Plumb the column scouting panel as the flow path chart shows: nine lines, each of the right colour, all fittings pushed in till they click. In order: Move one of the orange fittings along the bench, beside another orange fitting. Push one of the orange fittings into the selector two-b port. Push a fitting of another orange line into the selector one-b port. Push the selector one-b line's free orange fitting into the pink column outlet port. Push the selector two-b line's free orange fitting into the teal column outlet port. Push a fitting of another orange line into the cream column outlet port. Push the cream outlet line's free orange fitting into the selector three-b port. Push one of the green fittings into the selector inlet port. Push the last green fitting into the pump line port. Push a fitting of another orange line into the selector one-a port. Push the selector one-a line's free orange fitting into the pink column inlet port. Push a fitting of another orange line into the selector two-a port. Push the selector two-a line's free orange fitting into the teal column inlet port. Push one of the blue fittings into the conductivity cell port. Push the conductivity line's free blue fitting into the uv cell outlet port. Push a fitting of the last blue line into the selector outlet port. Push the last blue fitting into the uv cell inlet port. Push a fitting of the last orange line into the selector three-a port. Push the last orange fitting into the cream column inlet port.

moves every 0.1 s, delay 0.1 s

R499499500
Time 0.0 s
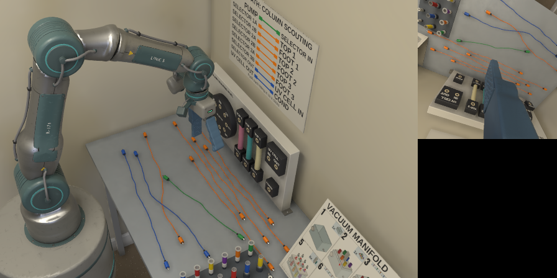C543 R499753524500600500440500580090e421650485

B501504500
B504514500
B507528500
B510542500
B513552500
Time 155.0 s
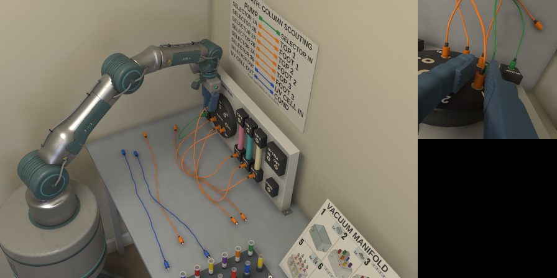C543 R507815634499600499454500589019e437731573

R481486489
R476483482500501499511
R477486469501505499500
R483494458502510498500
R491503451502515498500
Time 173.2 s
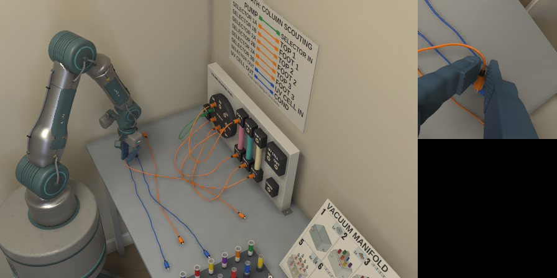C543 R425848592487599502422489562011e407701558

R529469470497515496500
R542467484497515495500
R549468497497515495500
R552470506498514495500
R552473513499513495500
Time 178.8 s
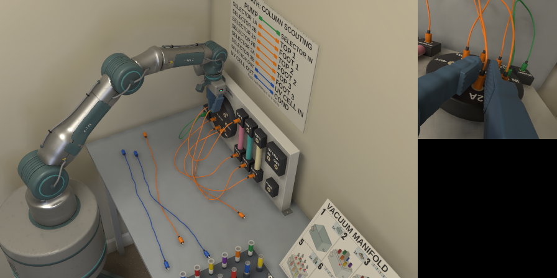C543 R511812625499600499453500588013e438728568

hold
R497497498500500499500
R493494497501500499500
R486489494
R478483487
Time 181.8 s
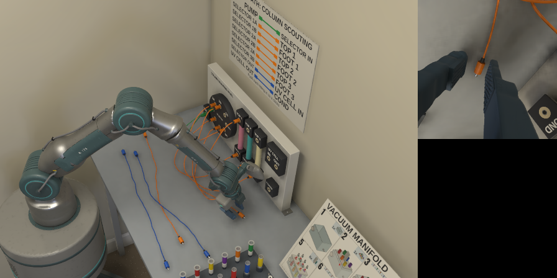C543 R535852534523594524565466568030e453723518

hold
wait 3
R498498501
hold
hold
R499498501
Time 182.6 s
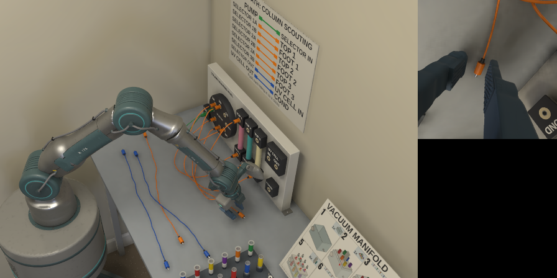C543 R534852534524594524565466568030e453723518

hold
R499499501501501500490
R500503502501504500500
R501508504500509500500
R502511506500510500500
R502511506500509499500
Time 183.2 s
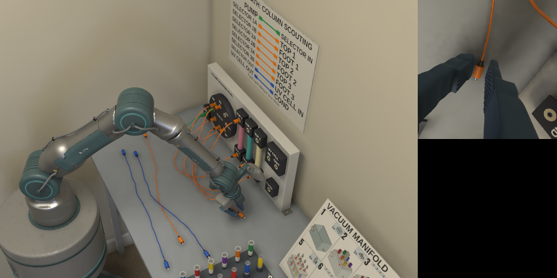C543 R535855536526594523571466561020e454725520

R502511503500506499500
R501510501500503500494
R500507501
R499504501
hold
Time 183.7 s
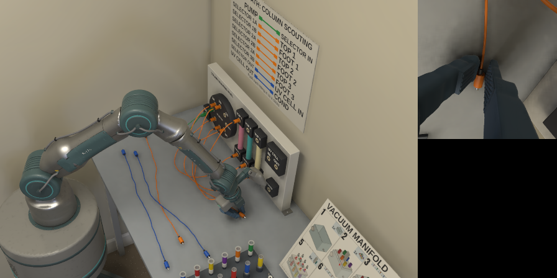C543 R536860537527594521575466557013e456728521

R499502501
hold
hold
hold
R499501501500499500495
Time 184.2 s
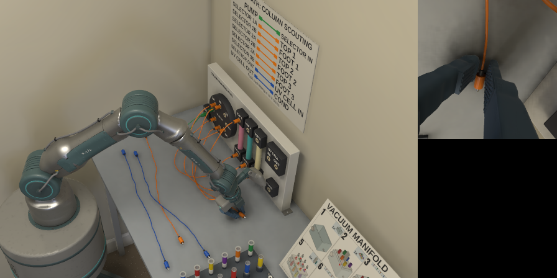C543 R536860537527594521575466557014e457728521

hold
R499500501500500499495
hold
hold
hold
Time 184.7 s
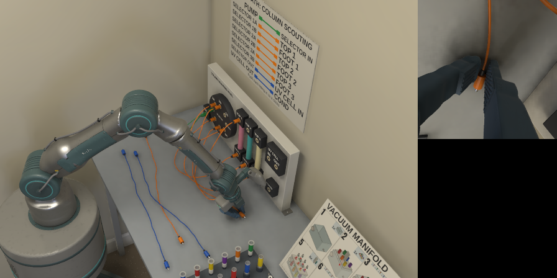C543 R536860537527594521574466557012e456728521

R496494499500500500490
R491487497500499501500
R479482492498496503500
R466483486496493505500
R455488482494489508500
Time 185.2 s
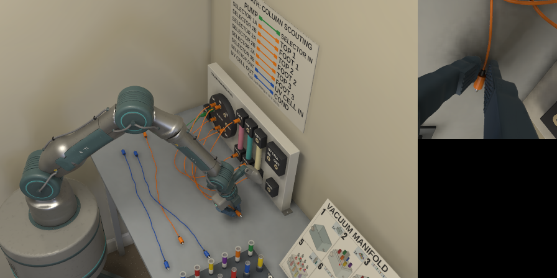C543 R528855534523595519572470562011e451721520

R448493481493486510500
R446497482492485512500
R445498484493485512500
R444497488494484511500
R443495491495483511500
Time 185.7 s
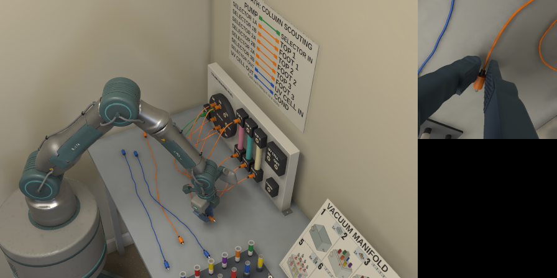C543 R501853525501599511556491582011e443713518

R443492496496483511500
R446487501497482510500
R451480510497481509500
R459472519498481507500
R475466528500481505500
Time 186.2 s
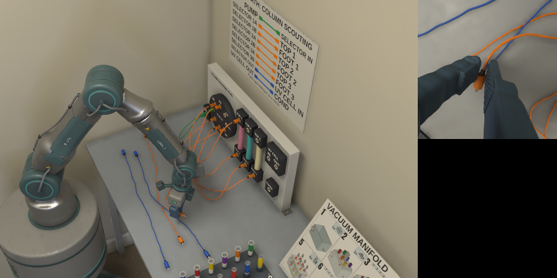C543 R476847527484599503530502595011e434706521

R490462533501481504500
R506462535502480502500
R517463534503480500500
R525466533503481497500
R530468532504481495500
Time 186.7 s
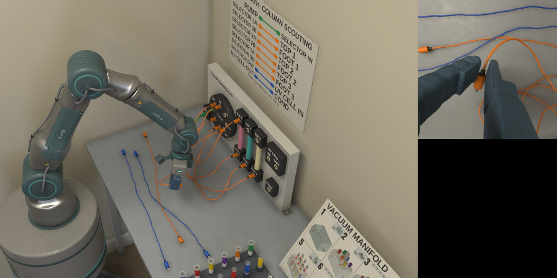C543 R477828544481598498495501600011e423700528

R534472530504482494500
R538474528503482492500
R541477527502483491500
R542477526502484491500
R542479525502488493500
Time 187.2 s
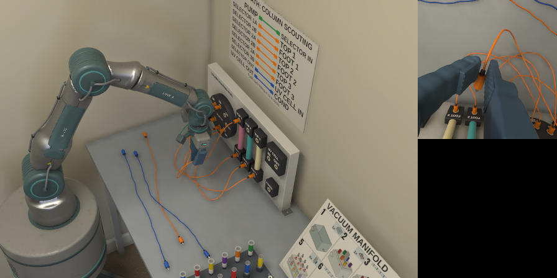C543 R497814559494600499462499592011e423701534

R542479524501493495500
R542480524
R541481524500499499500
R537485521
R531488517
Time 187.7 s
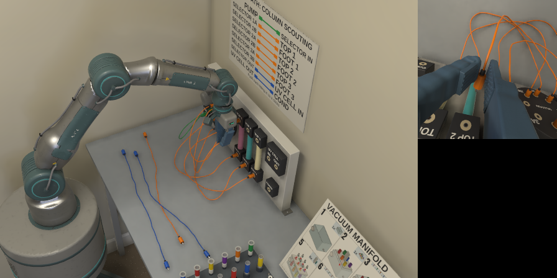C543 R521804572499600499453500588011e434709540

R522492513
R514496509
R506498504
hold
hold
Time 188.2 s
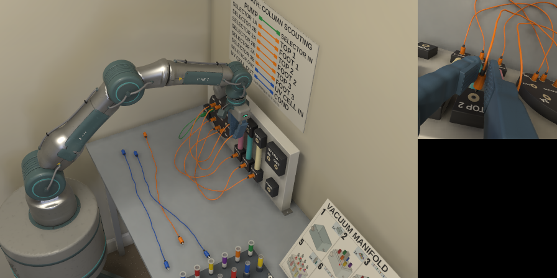C543 R530801577500600499453500588011e443718544

hold
hold
R502500502501500500500
R505500504
R506500504
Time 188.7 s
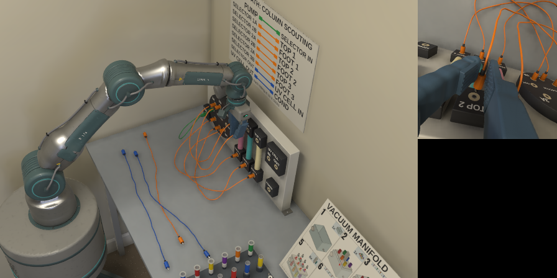C543 R531801577500600500453500588011e443718544

R504499503
R503498502
R502498502
R502499502
R503499503
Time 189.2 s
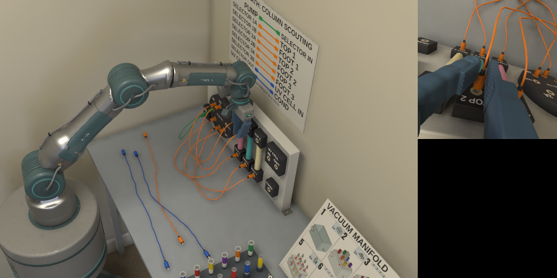C543 R533802579500600500453500588011e446721545

R504499503
R504499503
R505499504
R506499504
R507499505
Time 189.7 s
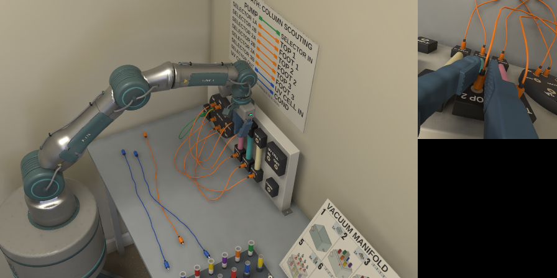C543 R535801579499600500453500588011e448724546

R507499505
hold
hold
R503499503
R501499501
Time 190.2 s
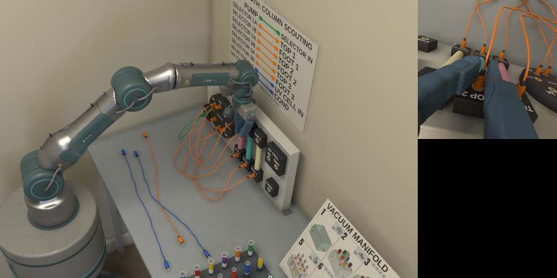C543 R535801580499600500453500588011e449725546

R500499501
hold
hold
R498498500500500500500
hold
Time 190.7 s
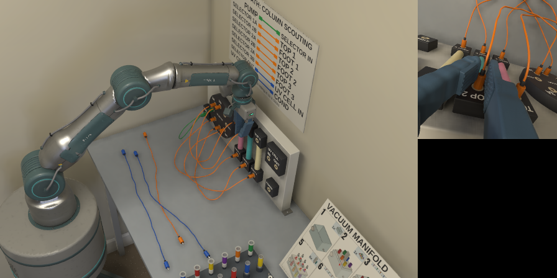C543 R535801580499600500453500588011e448724546

hold
hold
R498498500500500500510
R498498500500500500508
hold
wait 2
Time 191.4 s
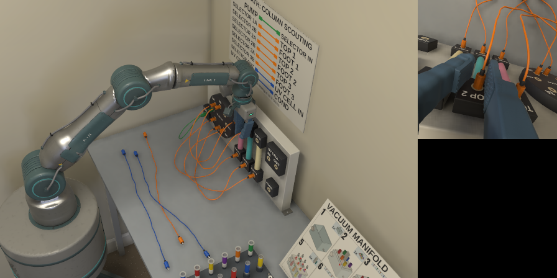C543 R535801580499600500453500588019e448724546

R495496499501500499500
R490492497
R480486493
R471482490500499500511
R459485493500495501500
